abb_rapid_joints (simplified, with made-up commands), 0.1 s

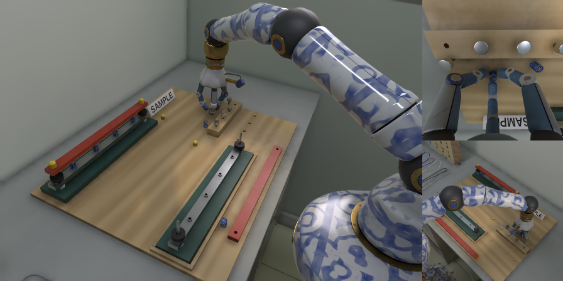R joints 21 64 -21 52 20 67 -99, 601 -313 35, 0 0 -100, 50 87 0, 21, tips 0 -19 147, 16 9 146, -16 9 146. Torso joints 544. Base. Camera 246 485 564, 32 -73 -61, -89 -44 6
MoveAbsJ [21.4,64.0,-20.7,51.7,20.3,67.4,-99.3], v10, fine, tool0;
g_MoveTo 21.5;
Set_thumb [0.0,-19.2,146.7];
Set_index [16.0,9.1,146.2];
Set_middle [-16.1,9.3,146.5];
Set_torso [543.9];
Set_base [0.0,0.0,0.0];

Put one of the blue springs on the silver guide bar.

MoveAbsJ [21.0,64.2,-21.5,51.9,21.2,67.2,-99.7], v40, fine, tool0;
g_MoveTo 21.8;
Set_thumb [0.0,-19.4,146.1];
Set_index [16.4,9.2,146.3];
Set_middle [-16.3,9.6,146.6];
Set_torso [543.1];
Set_base [0.0,-0.1,0.0];
